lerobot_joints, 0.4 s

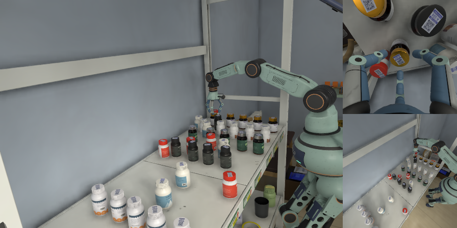R joints 45 56 46 5 73 -62, 474 -476 107, 0 0 -100, 96 27 0, 62, tips 0 -39 146, 34 20 146, -33 20 146. Torso joints 291. Base. Camera 588 1271 601, 11 -96 -27, -99 -9 -8
{"j1.pos": 44.7, "j2.pos": 56.2, "j3.pos": 46.2, "j4.pos": 5.1, "j5.pos": 73.0, "j6.pos": -61.9, "grip.pos": 44, "thumb_x.pos": 0.0, "thumb_y.pos": -39.0, "thumb_z.pos": 146.0, "index_x.pos": 33.7, "index_y.pos": 20.3, "index_z.pos": 146.2, "middle_x.pos": -33.5, "middle_y.pos": 20.0, "middle_z.pos": 146.0, "t1.pos": 290.7, "forward.pos": 0.0, "left.pos": 0.0, "turn_left.pos": 0.0}

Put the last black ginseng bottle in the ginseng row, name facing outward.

{"j1.pos": 42.3, "j2.pos": 44.5, "j3.pos": 63.4, "j4.pos": 5.1, "j5.pos": 67.4, "j6.pos": -60.0, "grip.pos": 45, "thumb_x.pos": 0.0, "thumb_y.pos": -39.9, "thumb_z.pos": 146.8, "index_x.pos": 34.9, "index_y.pos": 20.4, "index_z.pos": 147.2, "middle_x.pos": -34.1, "middle_y.pos": 20.0, "middle_z.pos": 146.8, "t1.pos": 290.8, "forward.pos": 0.1, "left.pos": 0.1, "turn_left.pos": 0.0}
